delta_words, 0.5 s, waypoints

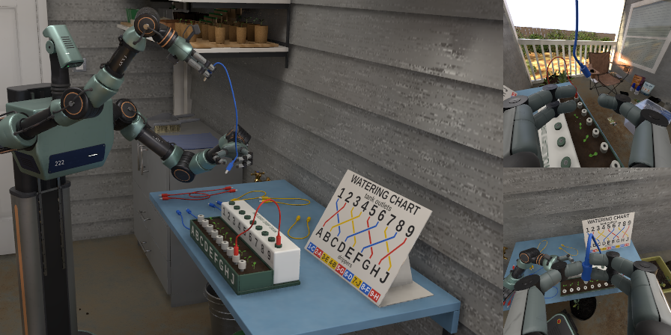R -109 249 1805, 76 62 21, 27 0 -96, 6, tips 0 -13 129, 12 9 130, -12 11 130. L -53 549 1909, -8 14 -99, -100 0 8, 28, tips 0 23 129, 12 -22 130, -12 -22 130. Base. Camera 842, 1 28 96, 100 -2 0

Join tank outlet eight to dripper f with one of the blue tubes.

R down 16 tipaway 0 close 6t500513492i500489494m500488494 L down 15t500501500i500499500m500500500 B500500500
